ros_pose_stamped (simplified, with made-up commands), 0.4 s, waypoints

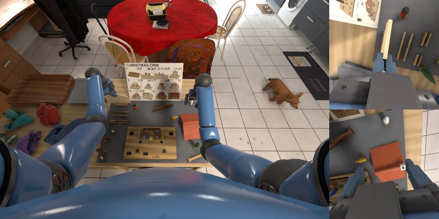R 553 -186 210, 10 0 -99, 0 -100 0, 94. L 648 348 169, 13 -17 -98, -99 0 -13, 8. Base. Head 0 60. Camera 98 0 910, 50 0 -87, 0 -100 0
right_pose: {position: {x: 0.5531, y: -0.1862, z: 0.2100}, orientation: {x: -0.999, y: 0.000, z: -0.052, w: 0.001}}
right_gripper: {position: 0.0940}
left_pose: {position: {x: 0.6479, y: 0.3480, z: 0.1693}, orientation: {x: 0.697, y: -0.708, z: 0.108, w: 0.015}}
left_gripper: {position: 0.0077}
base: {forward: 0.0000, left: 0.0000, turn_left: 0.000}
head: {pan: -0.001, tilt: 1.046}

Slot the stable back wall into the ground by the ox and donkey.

right_pose: {position: {x: 0.5529, y: -0.1864, z: 0.2100}, orientation: {x: -0.999, y: 0.000, z: -0.052, w: 0.001}}
left_pose: {position: {x: 0.6472, y: 0.3481, z: 0.1829}, orientation: {x: 0.699, y: -0.707, z: 0.105, w: 0.013}}
left_gripper: {position: 0.0000}
base: {forward: 0.0005, left: 0.0001, turn_left: -0.001}
head: {pan: -0.006, tilt: 1.047}
